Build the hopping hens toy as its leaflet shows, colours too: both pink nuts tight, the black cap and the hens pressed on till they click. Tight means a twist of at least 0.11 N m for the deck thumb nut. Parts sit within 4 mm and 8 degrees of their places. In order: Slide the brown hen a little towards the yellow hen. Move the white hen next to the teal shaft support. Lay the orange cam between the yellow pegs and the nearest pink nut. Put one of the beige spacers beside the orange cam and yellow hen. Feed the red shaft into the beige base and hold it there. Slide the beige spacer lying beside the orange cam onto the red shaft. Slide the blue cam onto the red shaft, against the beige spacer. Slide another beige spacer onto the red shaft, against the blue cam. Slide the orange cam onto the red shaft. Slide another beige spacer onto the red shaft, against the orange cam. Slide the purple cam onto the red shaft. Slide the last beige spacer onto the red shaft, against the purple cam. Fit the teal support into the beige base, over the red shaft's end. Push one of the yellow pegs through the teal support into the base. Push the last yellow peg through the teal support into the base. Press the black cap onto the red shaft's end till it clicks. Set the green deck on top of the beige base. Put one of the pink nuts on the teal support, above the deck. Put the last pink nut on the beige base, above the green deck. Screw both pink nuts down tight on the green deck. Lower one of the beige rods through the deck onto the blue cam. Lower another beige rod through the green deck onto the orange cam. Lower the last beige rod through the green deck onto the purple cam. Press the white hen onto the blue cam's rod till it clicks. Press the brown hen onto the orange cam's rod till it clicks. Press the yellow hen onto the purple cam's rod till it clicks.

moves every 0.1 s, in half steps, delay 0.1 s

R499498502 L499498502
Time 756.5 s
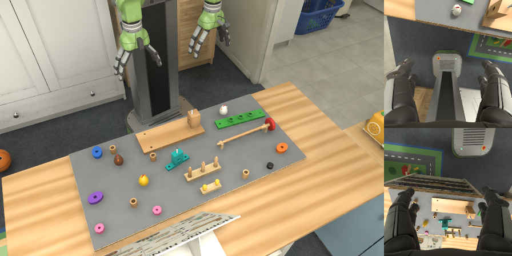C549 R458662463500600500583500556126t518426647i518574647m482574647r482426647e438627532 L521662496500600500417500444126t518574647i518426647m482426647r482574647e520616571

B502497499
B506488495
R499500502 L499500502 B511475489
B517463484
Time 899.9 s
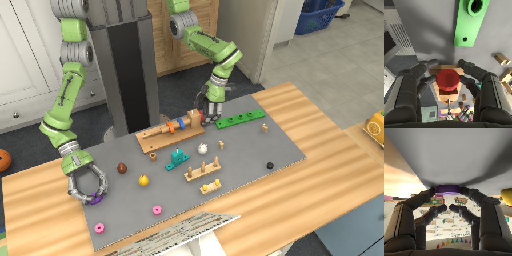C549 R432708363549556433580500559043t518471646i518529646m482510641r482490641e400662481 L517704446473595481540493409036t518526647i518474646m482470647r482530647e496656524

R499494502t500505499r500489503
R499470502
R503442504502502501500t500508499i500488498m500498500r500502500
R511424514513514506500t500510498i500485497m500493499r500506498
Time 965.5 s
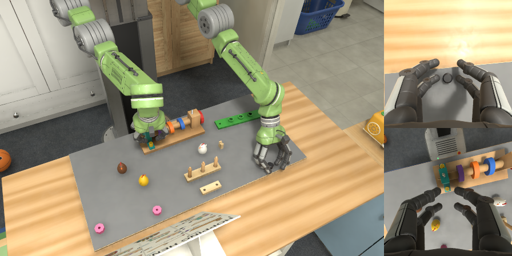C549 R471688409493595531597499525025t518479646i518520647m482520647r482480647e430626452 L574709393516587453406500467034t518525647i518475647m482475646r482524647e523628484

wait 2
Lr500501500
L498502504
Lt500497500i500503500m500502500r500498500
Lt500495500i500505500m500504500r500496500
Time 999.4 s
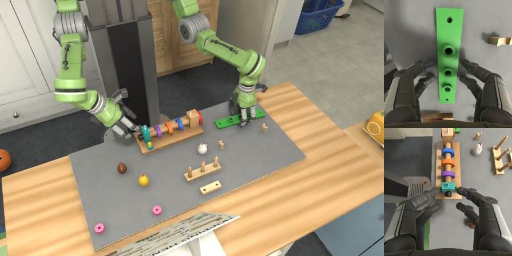C549 R456685416550583526545500411034t518475646i518525646m482525646r482475646e405632475 L553711451500600500536500407052t518534647i518466647m482466647r482533647e506653513

hold
hold
Lt500494500i500505500m500505500r500495500
hold
Lt500494500
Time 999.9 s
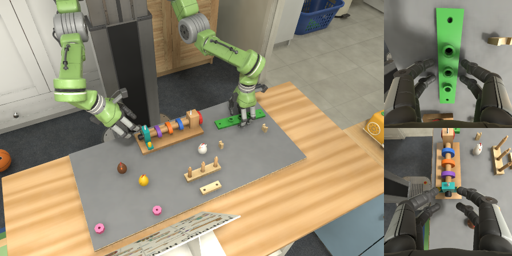C549 R455685416550583526545500411034t518475646i518525646m482525646r482475646e405632475 L553711452500600500536500407048t518531647i518467647m482467647r482534647e506653513

Lt500494500i500505500m500505500r500495500
Lt500494500i500505500m500505500r500495500
Lt500494500i500505500m500505500r500495500
Lt500499500i500502500m500505500r500494500
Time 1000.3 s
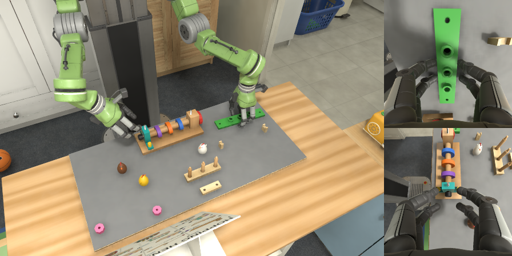C549 R455685416550583526545500411034t518475646i518525646m482525646r482475646e405632475 L553711452500600500536500407038t518524647i518471647m482471647r482531647e506653513

Li500501500m500501500r500494500
Lr500494500
Lt500499499r500494500
hold
Li500501500r500494500
Lm500501500r500494500
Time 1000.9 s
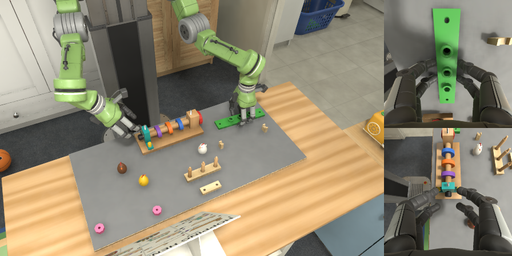C549 R455685416550583526545500411034t518475646i518525646m482525646r482475646e405632475 L553711451500600500536499407039t518524647i518470647m482471647r482525647e506653513

Lr500493500
Lt500495498i500508498m500508498r500491497
Lt500490497i500516496m500516496r500484495
Lt500485495i500522493m500522493r500478491
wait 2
Li500520494r500479493
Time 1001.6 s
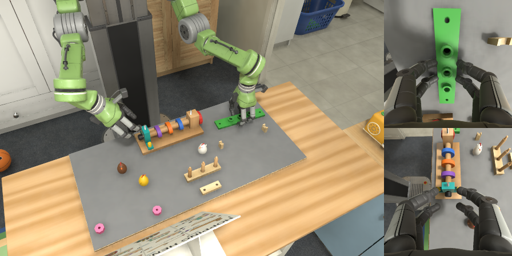C549 R455685416550583526545500411034t518475646i518525646m482525646r482475646e405632475 L553711451500600500536500407035t518523646i518472646m482473646r482523646e506653513

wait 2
L498474504
L498444504
L497412501
L489400499
